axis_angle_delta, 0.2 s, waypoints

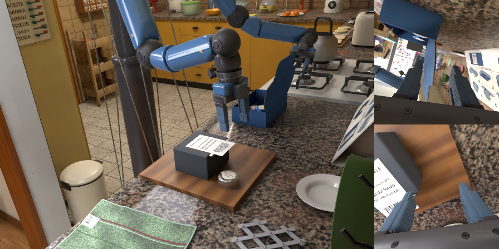R 532 -304 126, 10 -2 -99, 30 96 1, 72. L 545 224 127, 6 -92 -39, 99 12 -12, 44. Base. Camera 921 -1085 542, -52 74 -43, 83 55 -8

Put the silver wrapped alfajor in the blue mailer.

right position: 2.1 -7.1 0.1; rotation: 0.05 0.56 -0.83 3.1
left position: 0.0 0.0 0.0
base: 0.0 0.0 0.0
